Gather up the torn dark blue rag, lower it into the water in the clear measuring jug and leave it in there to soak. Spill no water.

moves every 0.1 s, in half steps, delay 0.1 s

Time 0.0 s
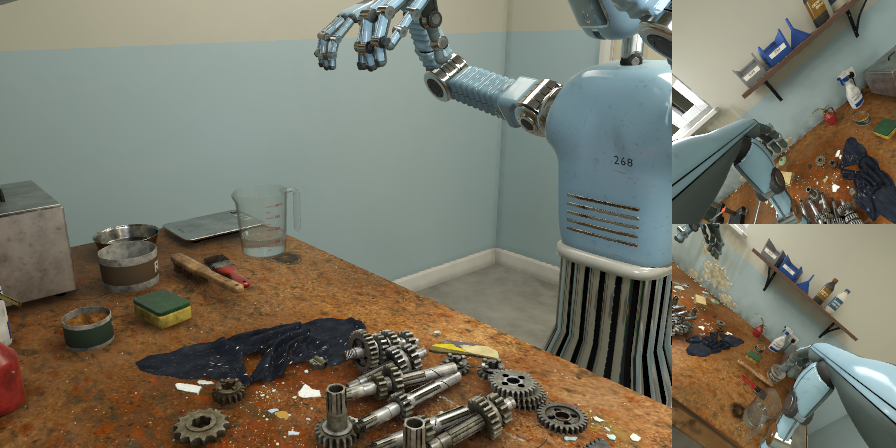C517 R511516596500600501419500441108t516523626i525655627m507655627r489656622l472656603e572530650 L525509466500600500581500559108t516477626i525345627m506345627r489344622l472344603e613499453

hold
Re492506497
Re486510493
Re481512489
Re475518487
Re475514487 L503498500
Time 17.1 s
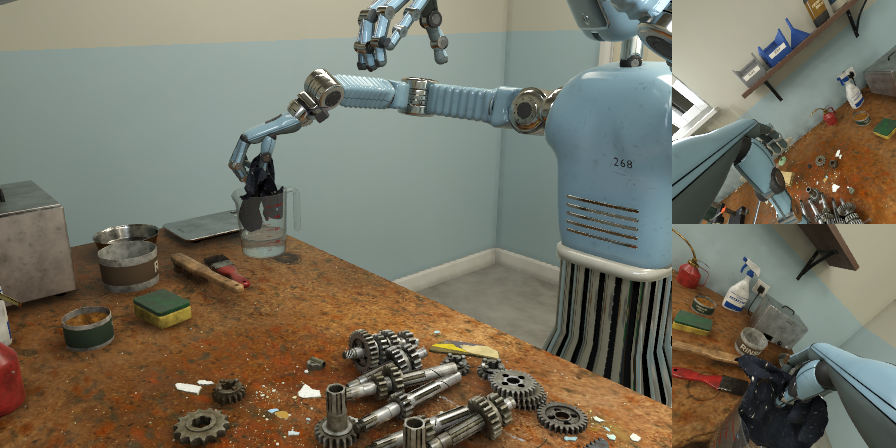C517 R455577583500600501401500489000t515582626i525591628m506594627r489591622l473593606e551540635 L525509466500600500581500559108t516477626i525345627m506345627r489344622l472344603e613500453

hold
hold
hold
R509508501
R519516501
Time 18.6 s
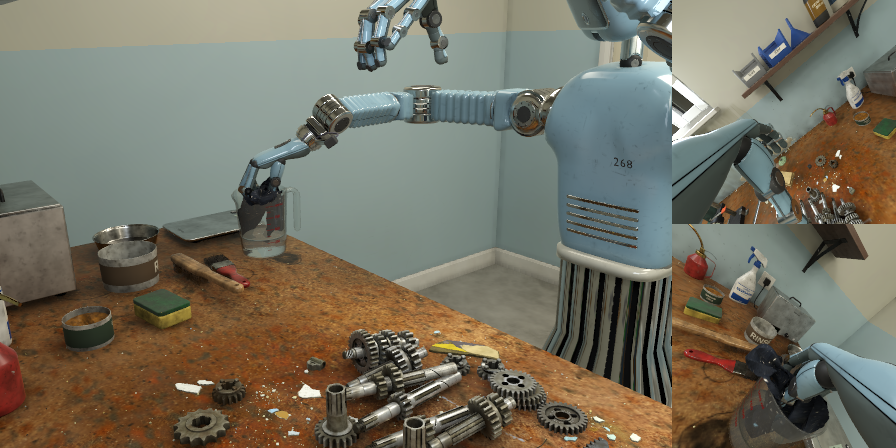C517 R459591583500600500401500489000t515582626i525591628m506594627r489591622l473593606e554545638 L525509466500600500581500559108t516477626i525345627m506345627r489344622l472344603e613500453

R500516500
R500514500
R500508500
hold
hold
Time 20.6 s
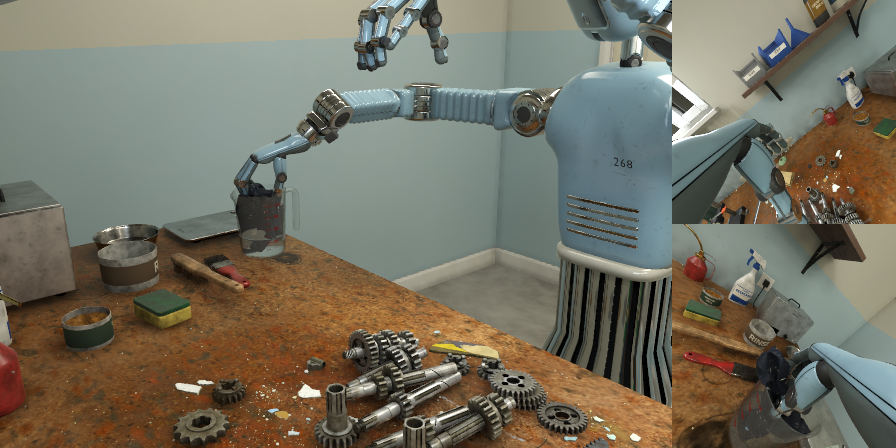C517 R460586583500600500401500489029t517564629i525608627m506611627r489609623l472612606e554543638 L525509466500600500581500559108t516477626i525345627m506345627r489344622l472344603e613500453

R503454500t499501498e500466497
R503448500501500498500t499496500i500506500m500505500r500506500l500506500
R504452501502500487500
R504462501504500473500t500495501i500503500m500503500l500503500
R503470500504500466500r500501500
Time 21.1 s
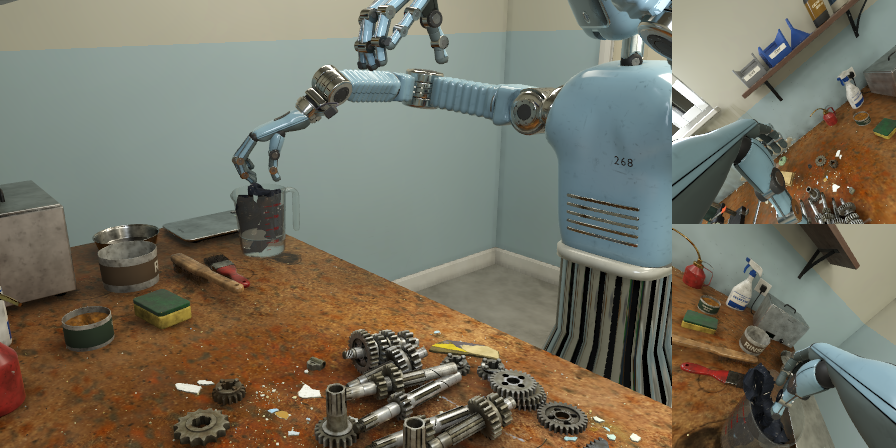C517 R461574583505600501401505489035t516565627i525616627m507616627r489617623l472619606e553535637 L525509466500600500581500559108t516477626i525345627m506345627r489344622l472344603e613499453

R506478499504500466500r500501500l500501500
R507486497504500466500t500499500
R507488497504500466500
R505490496504500466500
R504490498504498466500t500499500i500501500m500501500r500501500l500501500
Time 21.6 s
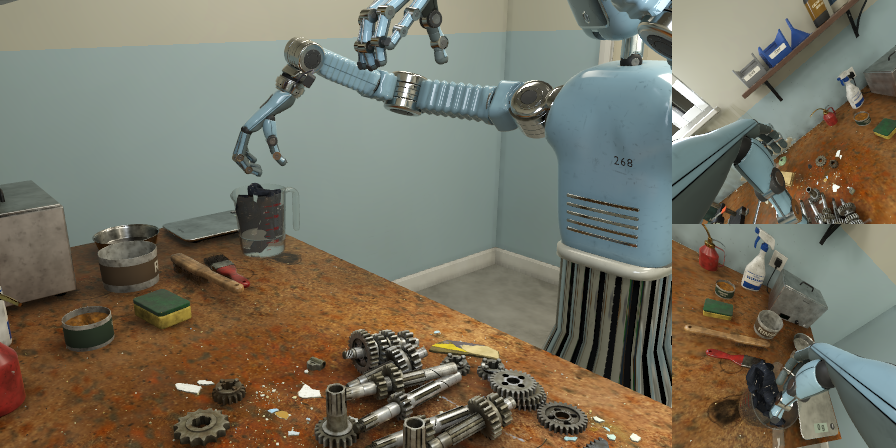C517 R463568583537593504408537490040t516561627i525617627m507617627r489618623l472621606e541537623 L525509466500600500581500559108t516477626i525345627m506345627r489344622l472344603e613499453

R504492498505498469500
R506494499505500472500
R504494501505500479500
R503496500502500487500
R503498500502500494500
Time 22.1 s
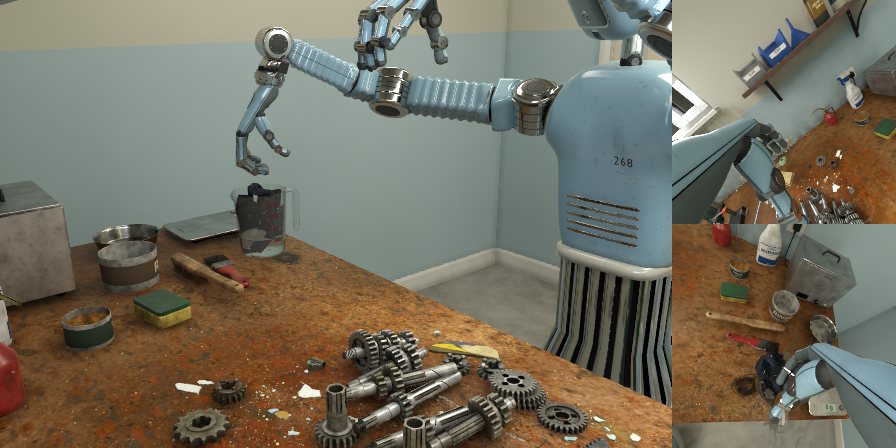C517 R466566583562578507422562491041t516560627i525618627m507618627r489619623l472622606e532534605 L525509466500600500581500559108t516477626i525345627m506345627r489344622l472344603e613499453

hold
hold
hold
Rt504502500i500505501m500501501
Rt531518495i501526501m500514504r500506501l500501500
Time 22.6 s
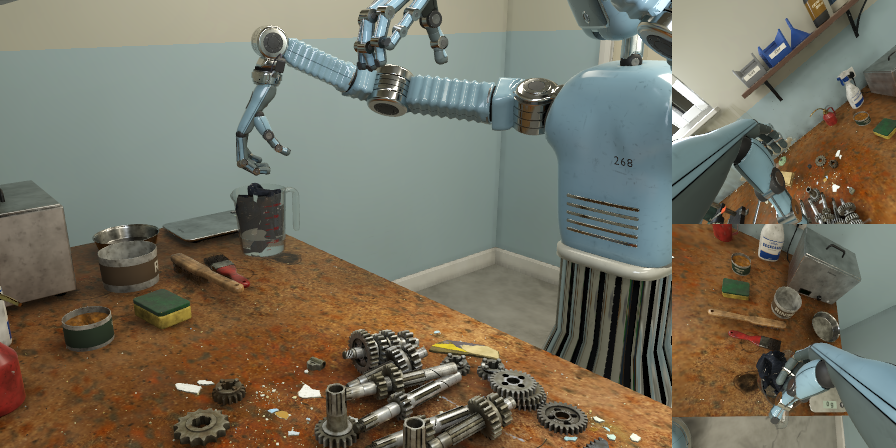C517 R466566583564577507424564492041t516560627i525618627m507618627r489619623l472622606e531533603 L525509466500600500581500559108t516477626i525345627m506345627r489344622l472344603e613499453

Rt551538478i503559487m500548504r499529504l497510500
Rt549555457i503568472m499582481r495563489l491529495
Rt518559443i503556461m498574470r493572471l487541483
Rt493544453m498545468r494550470l487540473
Rt484524475i500512485m498518480r496526474l492522481
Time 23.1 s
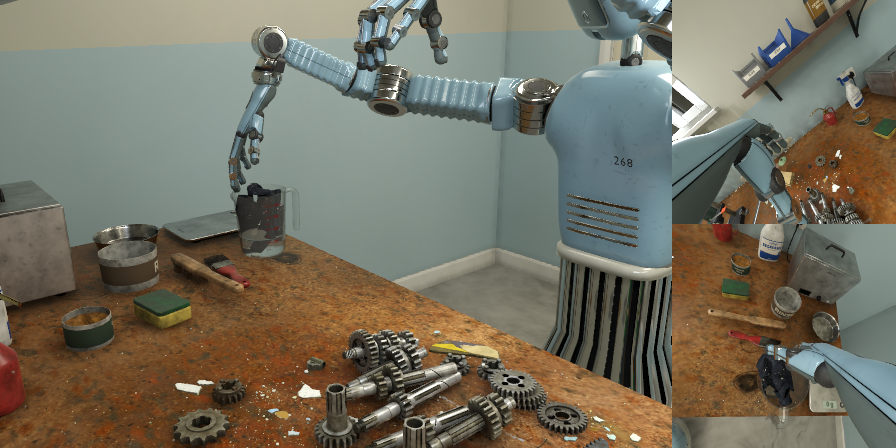C517 R466566583564577507424564492060t574624577i529697597m506704610r483690607l462658596e531533603 L525509466500600500581500559108t516477626i525345627m506345627r489344622l472344603e613499453

Rt490507495i499496506m499506493
Rt498497508i497451537m500479520r500494507l499499502
Rt498487519i494389528m500406541r504435542l502479521
Rt488478526i493374473m501359500r508373522l514421529
Rt477475524i495415443m501380447r509371465l522391490
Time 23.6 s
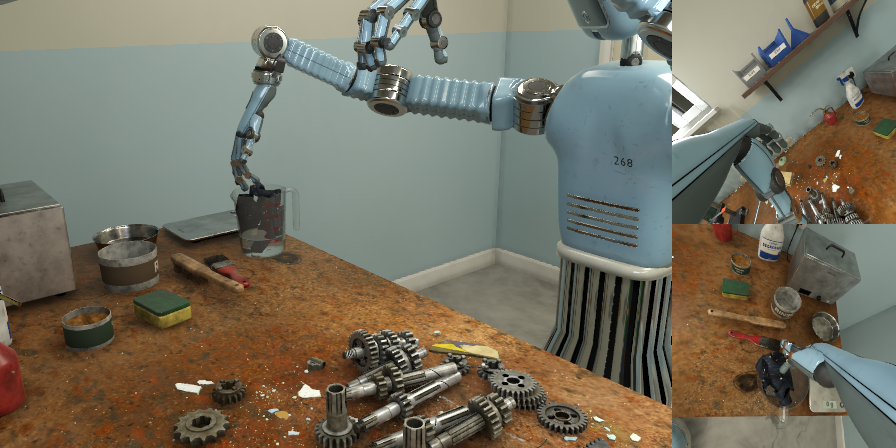C517 R466566583564577507424564492000t560631575i525620628m504654636r484667624l458660596e531533603 L525509466500600500581500559108t516477626i525345627m506345627r489344622l472344603e613499453

Rt480481517i498472451m501441438r501420436l518413456
Rt489492505r500476452l511463448
Rt495498500i500500494m500498491r501497481l503495474
Rt498497500i501502495m500498495l501500495
R500508500t498497500i501502496m500500497r500501496l500500497
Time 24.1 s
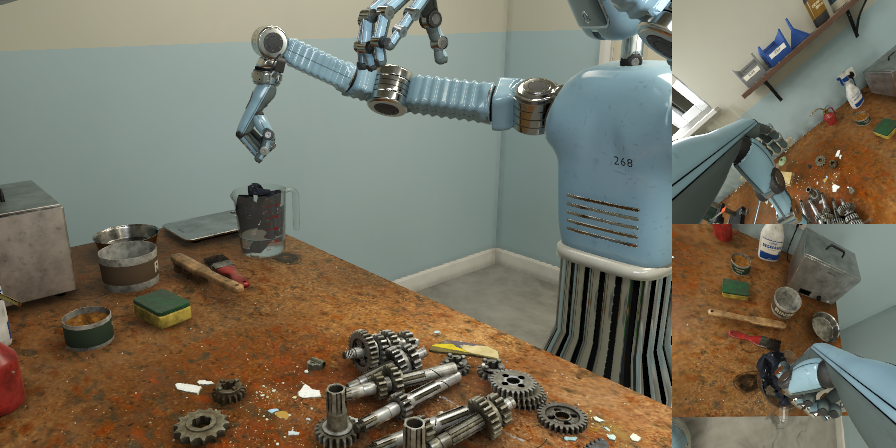C517 R466566583564577507424564492000t540611593i520563574m506562573r490558566l478557559e531533603 L525509466500600500581500559108t516477626i525345627m506345627r489344622l472344603e613499453

R500522500t497497500m500500497r500500498l501500497
R499538502t497498500i501502497r500500498l501500497
R499548504t497498500r500500499
R500548503t498498499i500503498m500501499
R500542500
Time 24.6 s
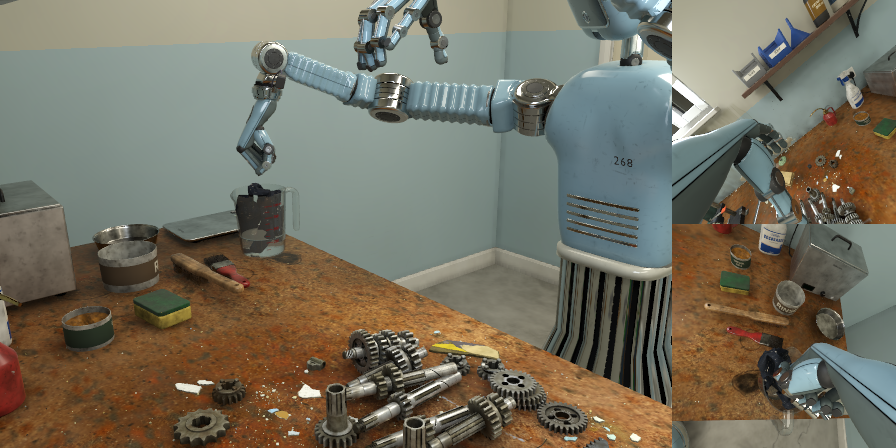C517 R466575584564577507424564492000t540608592i520563574m506562570r490558563l479557557e532538605 L525509466500600500581500559108t516477626i525345627m506345627r489344622l472344603e613499453

R500536500t498499499
R500534500i500503497
R502534501t497500500
R500534500i501502496
R500532500t497500501
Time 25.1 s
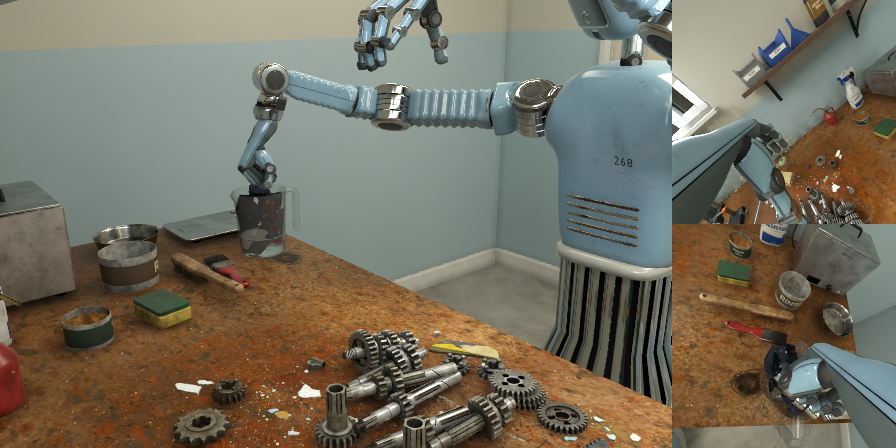C517 R466585584564577507424564492000t540608591i519564573m505563569r490558563l479557557e533543608 L525509466500600500581500559108t516477626i525345627m506345627r489344622l472344603e613499453

R501532498
R503528500t496501501i501502496
R502524501t496501502
R500520500t495501503
R501520498t495500504i501501495
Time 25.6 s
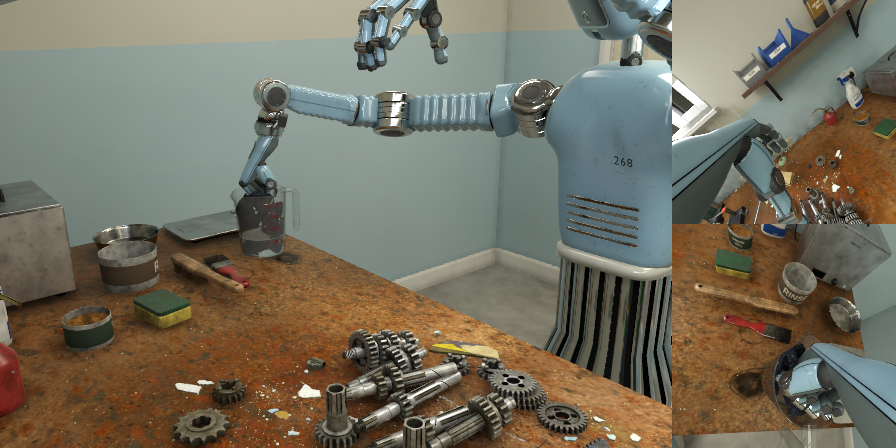C517 R466593584564577507424564492000t540608593i519564573m505563569r490558563l479557557e534547609 L525509466500600500581500559108t516477626i525345627m506345627r489344622l472344603e613499453

R501520498t494500504
R502520501
R503520500t493500503
R501520498t492500502i502501495
R501516498t493499501
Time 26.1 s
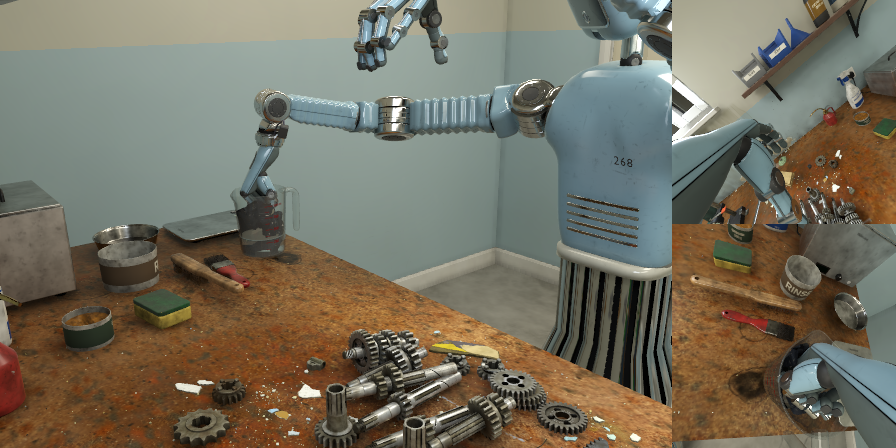C517 R466599584564577507424564492000t539608596i519564573m505563569r490558563l479557557e534550610 L525509466500600500581500559108t516477626i525345627m506345627r489344622l472344603e613499453

hold
hold
Ri501502495
hold
hold
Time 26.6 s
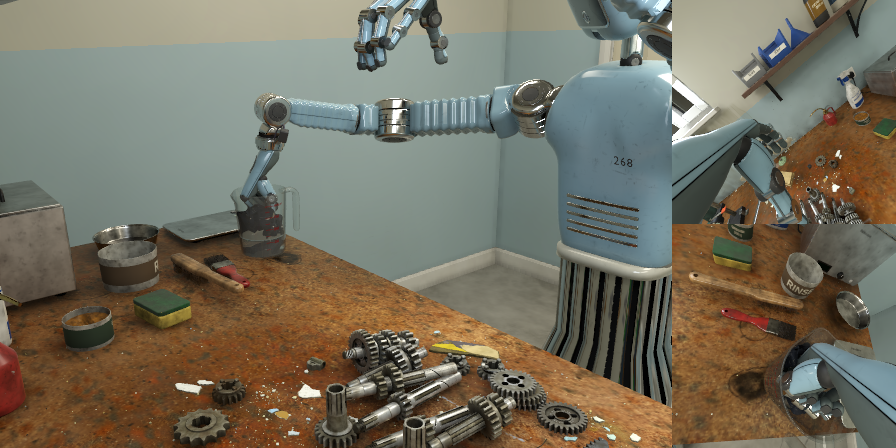C517 R466601584564577507424564492000t539607595i519563573m505563569r490558563l479557557e534551610 L525509466500600500581500559108t516477626i525345627m506345627r489344622l472344603e613499453

R500484500t493500500
R500470500
R502464501t494500500
R502464501t497501500
R501462498t498501500
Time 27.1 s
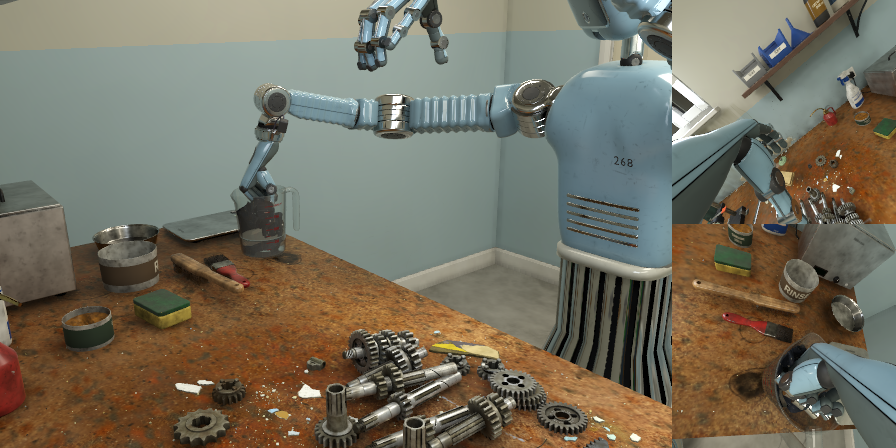C517 R466595584564577507424564492000t539607595i519563573m505563569r490558563l479557557e534549610 L525509466500600500581500559108t516477626i525345627m506345627r489344622l472344603e613499453

R500458500
R500450500t497500500
R502442501
R502436501
R503430500
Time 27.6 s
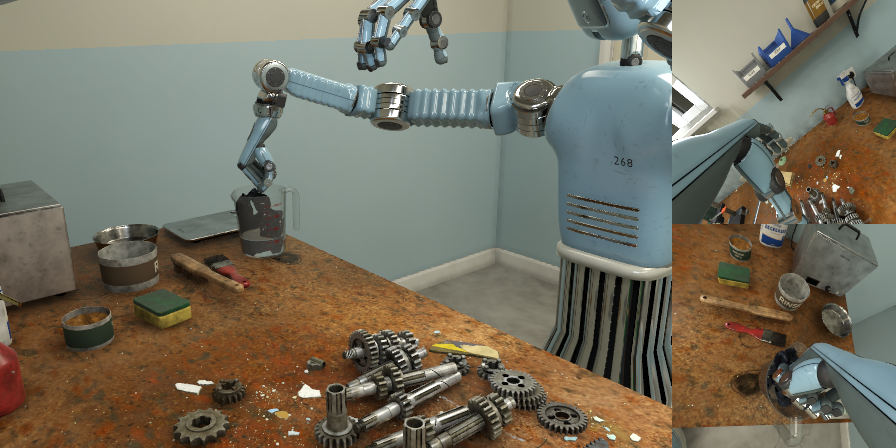C517 R466581584564577507424564492000t540608595i519563572m505563569r490558563l479557557e533543608 L525509466500600500581500559108t516477626i525345627m506345627r489344622l472344603e613499453

R512418504499500504500e502460504
R527410514499500509500e514462532
R550416530497500515500t497500500e538472578
R566432541497500522500t497500499i501502496e564474608
R565450540498500520500i501502497e577458603
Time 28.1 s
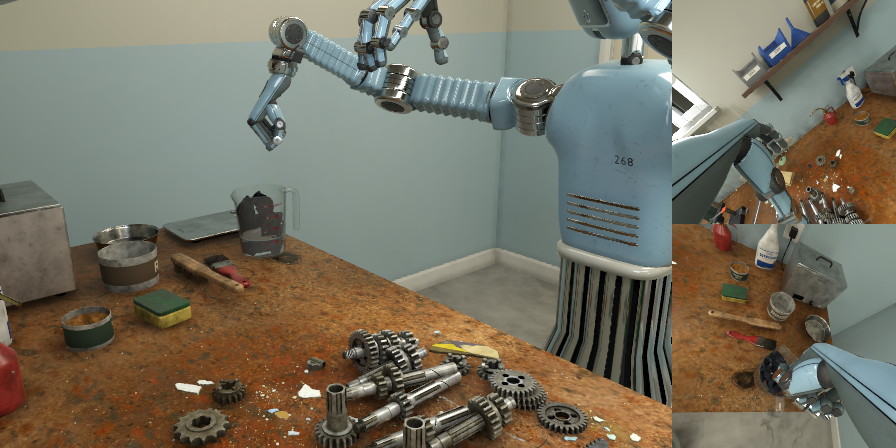C517 R473559588556583506418556491000t540608595i519563572m505563569r490558563l479557557e537533615 L525509466500600500581500559108t516477626i525345627m506345627r489344622l472344603e613499453

R556466532497500518500i501502496e589426586
R549474524497500515500t497499500e606376561
R541478514498500510500t498499501i500503495e603356520
R528484509495502507500t498499502i500503494e574398498
R512494501
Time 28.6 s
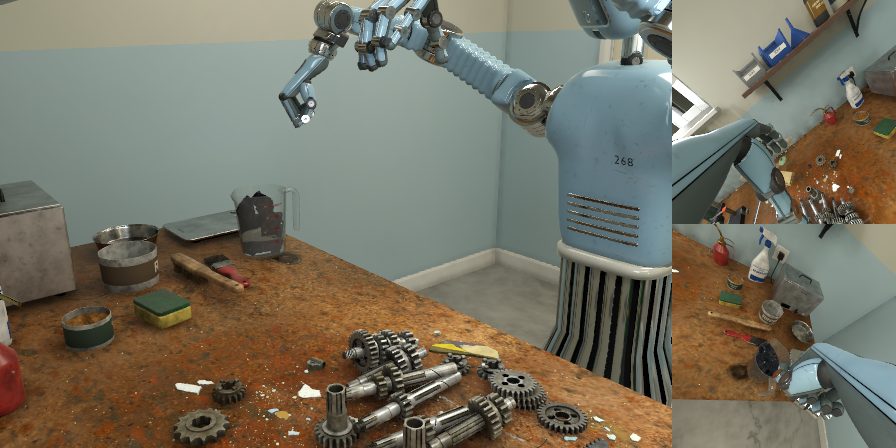C517 R486551595543590506410543491000t540607594i519564572m505563569r490558563l479557557e563508635 L526509466500600500581500559108t516477626i525345627m506345627r489344622l472344603e613499453

R500500503t498500502i500502495
R499502504t498499503i500502495
Ri500502494
R501498498t498499503
Ri499502494
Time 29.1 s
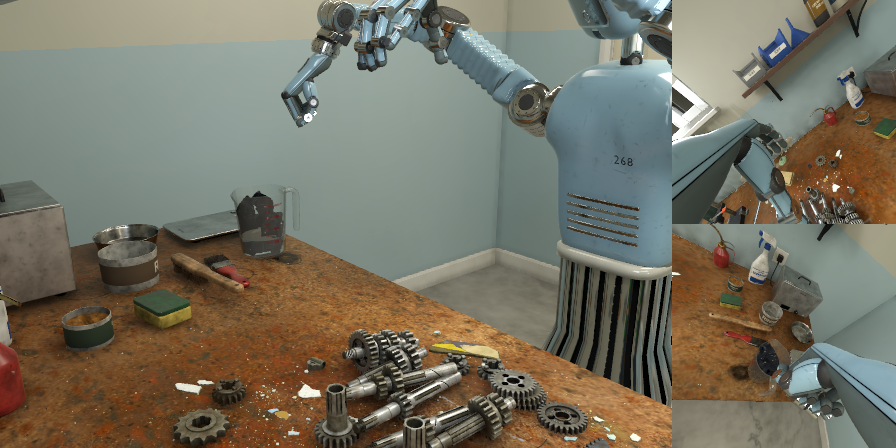C517 R486551596542591504410542490000t540607596i518564571m505563569r490558563l479557557e567503634 L525509466500600500581500559108t516477626i525345627m506345627r489344622l472344603e613499453

R500500500t499499503i499502494
R497500498t499499503i499502493
R490506490501498496500t499499504
R481512485503496492500t499499504i500502494
R474516492501500491500t499499504
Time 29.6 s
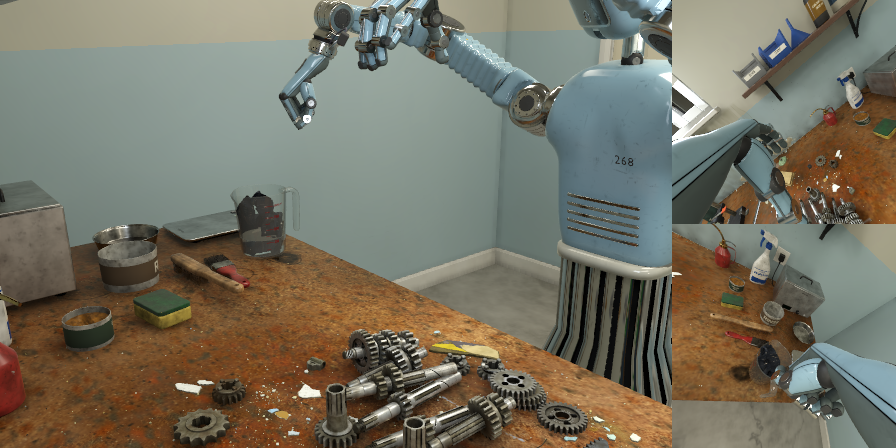C517 R485552594544590506411544490000t541605601i517566566m505563569r490558563l479557557e563506634 L526509466500600500581500559108t516477626i525345627m506345627r489344622l472344603e613499453

R469520493500504490500i500501496
R470516479502500490500t500499501
R469514474504500488500
R459526471503500485500t500499499
R444542466503498482500i499501497e440516412 L500500500
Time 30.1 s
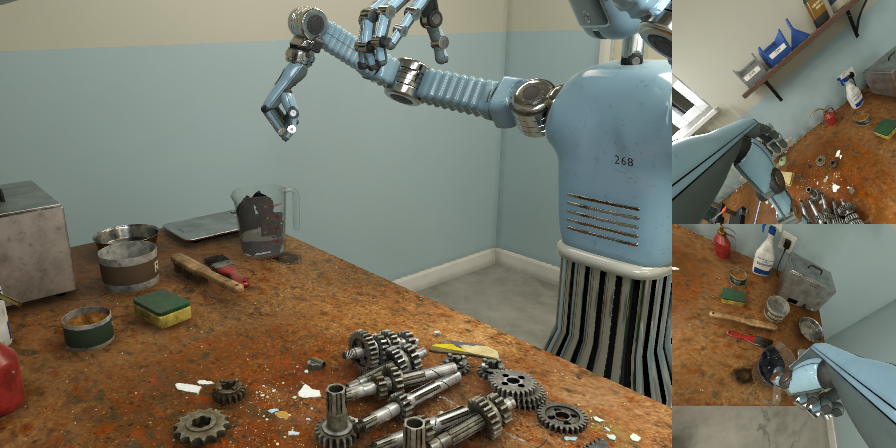C517 R476557590554584505416554491000t542604603i517567566m505563569r490558563l479557557e543530625 L525509466500600500581500559108t516477626i525345627m506345627r489344622l472344603e613499453

R446554465503498482500
R461562473504500488500i499502498
R477566484503500495500
R489564495501500498500i500501498m500499500
R496558502i500501498
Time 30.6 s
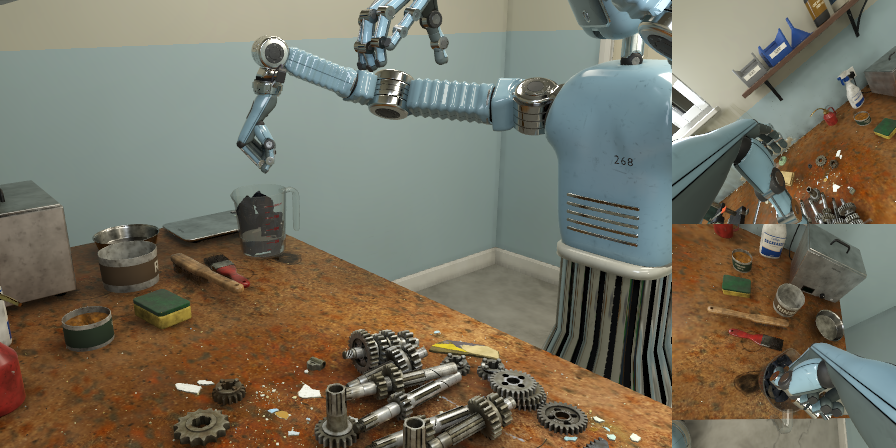C517 R466573583564576507424565491000t542603602i517568564m505564569r490558563l479557557e532536605 L525509466500600500581500559108t516477626i525345627m506345627r489344622l472344603e613499453

R499546502i500500499
R500536500i500501498
R502534501i500500499
R502534501t499500499i500501499
R502534501t499501499i501499501
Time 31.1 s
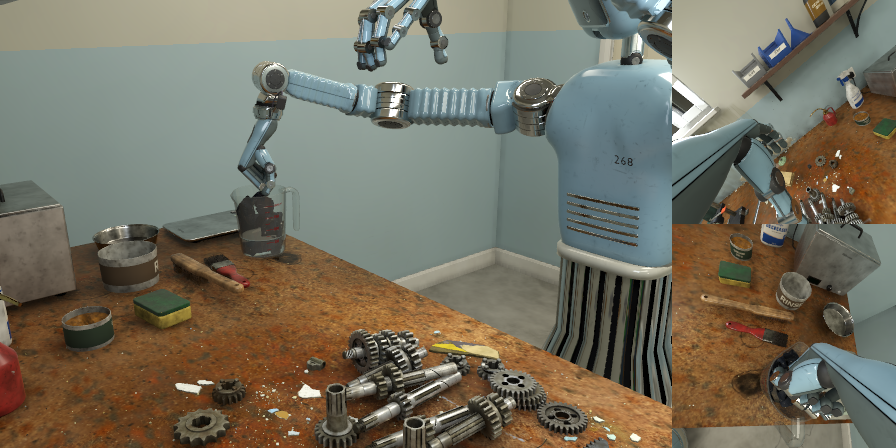C517 R466585583564576507424565491000t542603603i517569563m505563569r490558563l479557557e533542608 L525509466500600500581500559108t516477626i525345627m506345627r489344622l472344603e613499453

R502534501t498501498i501500500
R500534500t498502498i501498502
R501532498t497502497i502499501m501500500
R501526498t496503496i502498502
R503522500t497504495
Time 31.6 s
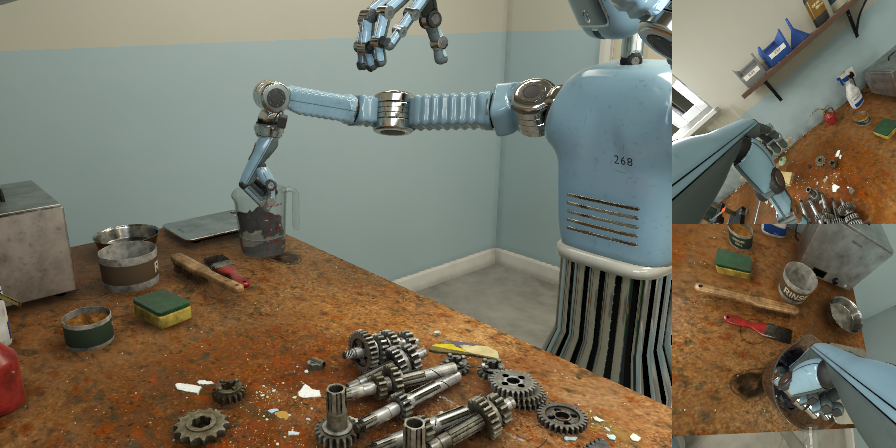C517 R466594584564576507424564491000t541604601i518568564m505562569r490558563l479557557e534547609 L525509466500600500581500559108t516477626i525345627m506345627r489344622l472344603e613499453

R503518500t498503496
R501518498
R500516500i502498502
R502516501
R503516500i502498503
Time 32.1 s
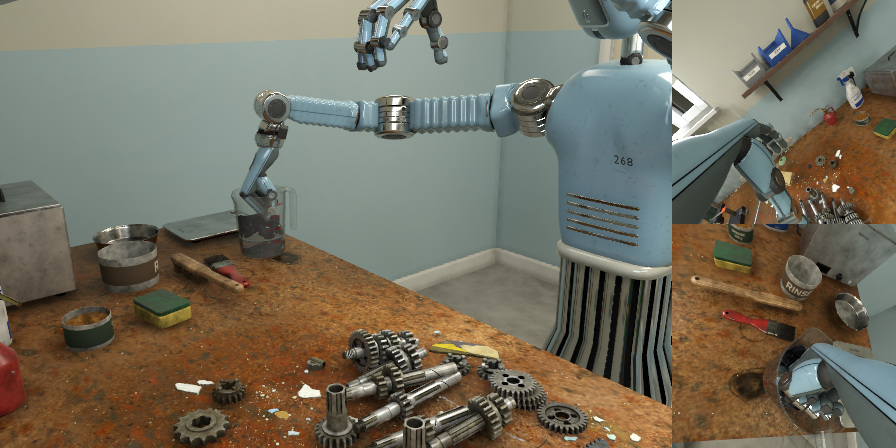C517 R466599584564576507424564491000t540604600i519568564m505562569r490558563l479557557e534549610 L525509466500600500581500559108t516477626i525345627m506345627r489344622l472344603e613499453

R501518498t497503496
R501518498
R501512498
Rt497504496
R502502501t496504495
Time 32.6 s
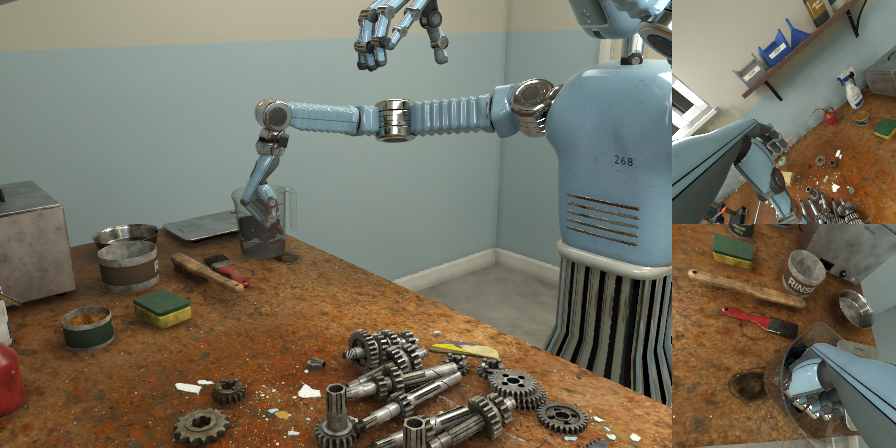C517 R466603583564577507424564491000t540604598i519567564m505563569r490558563l479557557e535551610 L525509466500600500581500559108t516477626i525345627m506345627r489344622l472344603e613499453

Rt496505494
Rt497504496
R500498503t497503497l501501499
R500492503t498503497
R500486500
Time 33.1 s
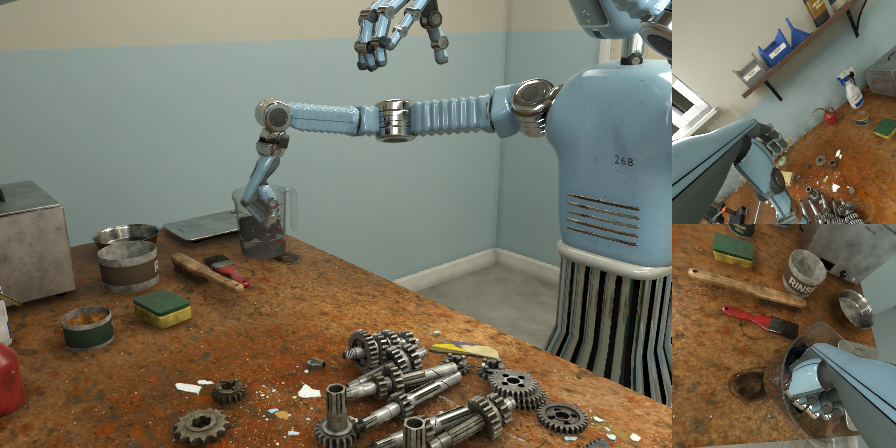C517 R466603583564577507424564491000t540605598i519567564m505563569r490558563l479558556e535551610 L525509466500600500581500559108t516477626i525345627m506345627r489344622l472344603e613499453

R500484500
R500486500t497503497l501500500
R501486498
R501486498
R502484501
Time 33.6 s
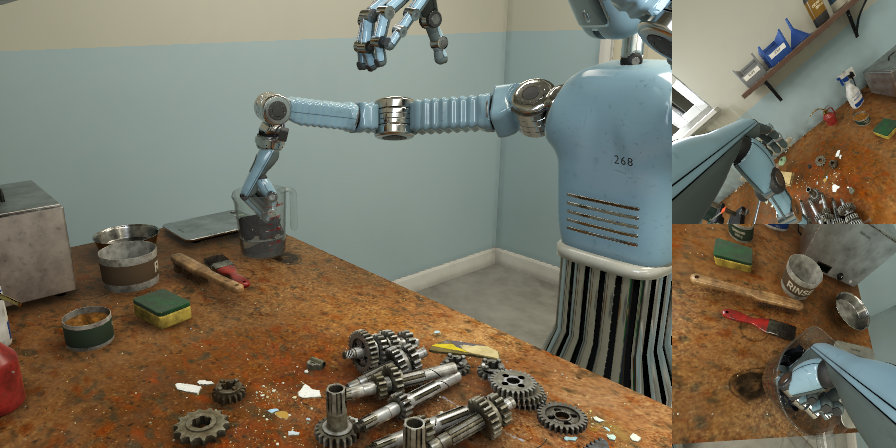C517 R466600583564577507424564491000t541605598i519567565m506563569r490558562l479558556e534550610 L525509466500600500581500559108t516477626i525345627m506345627r489344622l472344603e613499453

R502486501
R501486498
R501488498
R500492500
hold
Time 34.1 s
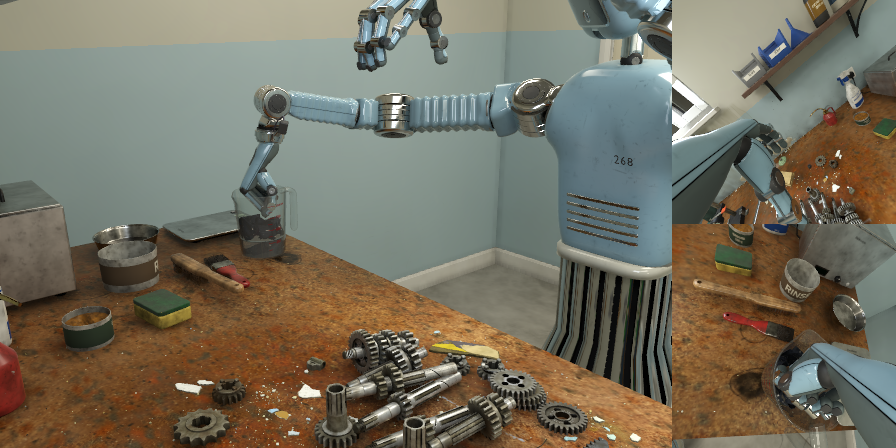C517 R466596583564577507424564491000t541605598i519567565m506563569r490558562l479558556e534548610 L525509466500600500581500559108t516477626i525345627m506345627r489344622l472344603e613499453

hold
R503484500t497503498i501499501
R503468500
R500456500t498503498e498476496
R500452500e496472495
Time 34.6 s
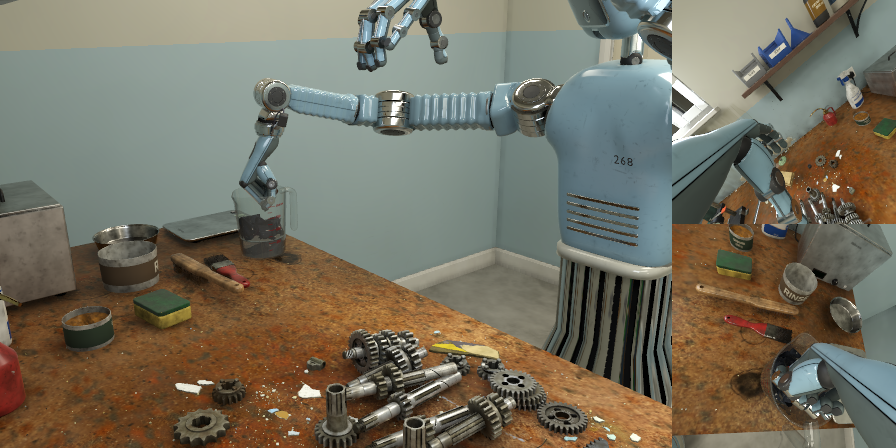C517 R466592583564577507424564491000t540604599i519568564m505563569r490558562l479558556e534547610 L525509466500600500581500559108t516477626i525345627m506345627r489344622l472344603e613499453

R502452501t498503498i501499501
R502450501
R500438500
R504426501502500501500t498502498
R515416506501500506500
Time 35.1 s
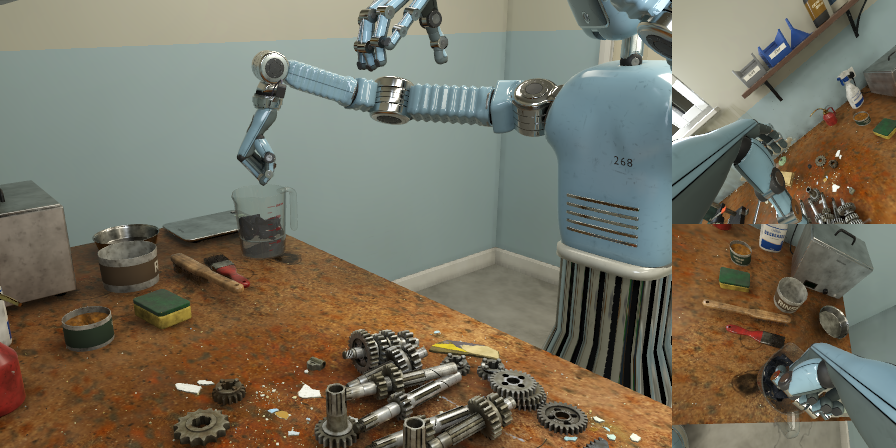C517 R466576583564577507424564491000t541605599i519568564m505563569r490558562l479558556e533539607 L525509466500600500581500559108t516477626i525345627m506345627r489344622l472344603e613499453

R529412518499500509500t498502497
R550422533496500517500i501499502
R567436540497500522500
R567452537498500520500t498502497e583448602
R556466532497500518500e592418581 L503498500
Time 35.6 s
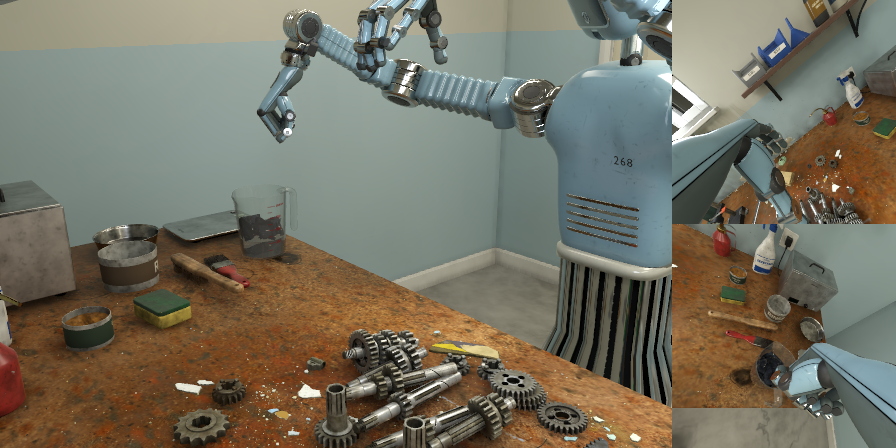C517 R477556591551586506415551491000t541604598i519568564m505563569r490558562l479558556e542531623 L525509466500600500581500559108t516477626i525345627m506345627r489344622l472344603e613499453

R545474519498500513500t498502498i500499501e599386550
R536480511498500510500e590380518 L501500498
R525488506t499502499i500500501e562418502 L502502497
R510494507496500502500e529466501
Ri501500500
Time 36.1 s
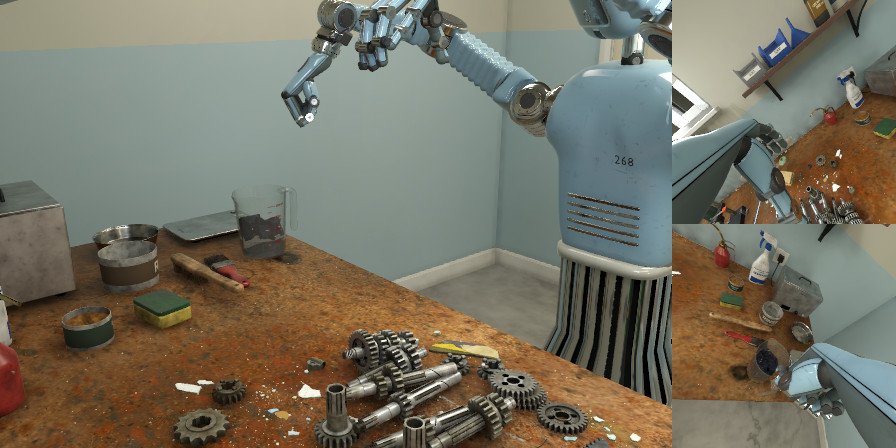C517 R487551595542591506410542490000t541604599i518568564m505563569r490558562l479558556e565505635 L526509466500600500581500559108t516477626i525345627m506345627r489344622l472344603e613499453

Ri500499500 L498498503
Rt499502499i500499500
R503498500 L503498500
Rt499501501i500500502
Rt496489513i500501520m500501509r500500504l501499501
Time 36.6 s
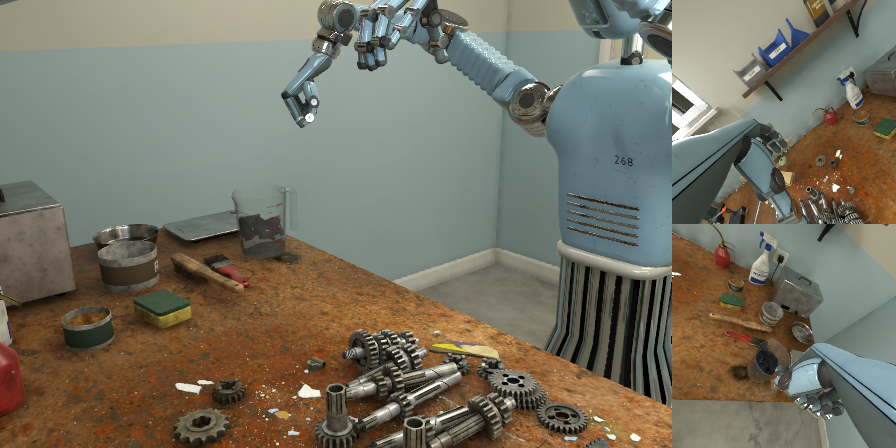C517 R487551595542591505410542490000t541604599i518568564m505563569r490558562l479558556e566504634 L525509466500600500581500559108t516477626i525345627m506345627r489344622l472344603e613499453

Rt491462529i502525553m500520542r499506530l502497517
Rt484437528i506569562m500553558r497540559l500513549
Rt482432514i504578542m501588544r495583556l495559560
Rt487452500i501559510r499591528l489594531
Rt491475495i501526496r501562501l492579502
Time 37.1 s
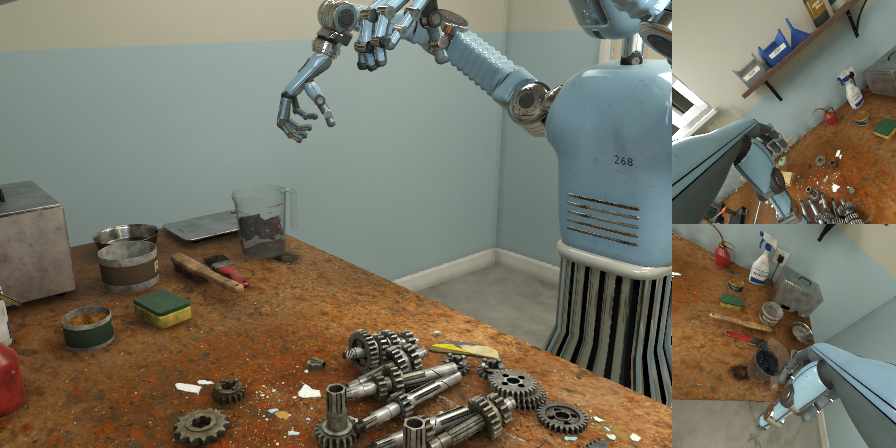C517 R486551596542591505410542490078t524538630i523635630m506629631r487614628l472588618e566504635 L525509466500600500581500559108t516477626i525345627m506345627r489344622l472344603e613499453

Rt495491498i501515497m500514497l502540486
Rt496497500i501509499m500506499l502514490
Rl501508493
Rt499498500
hold
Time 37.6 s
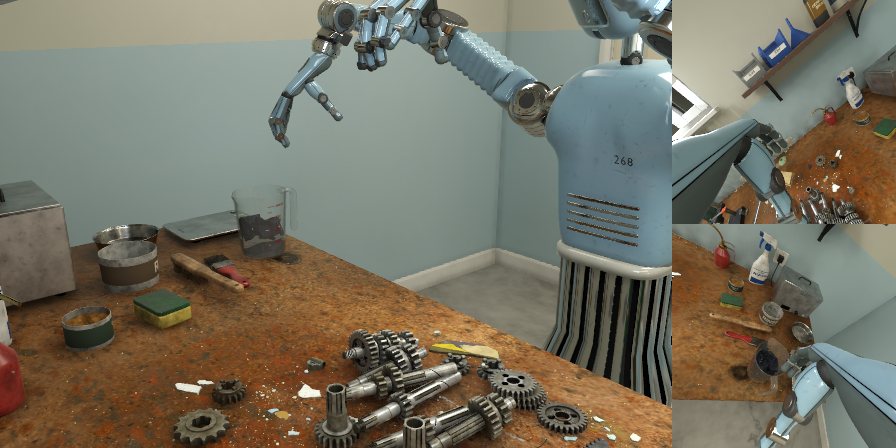C517 R487551596542591505410542490108t518526628i524656626m506655628r489655623l473652606e566504635 L525509466500600500581500559108t516477626i525345627m506345627r489344622l472344603e613499453

Rt498495498i501499501
hold
hold
Rt500501500
hold
hold
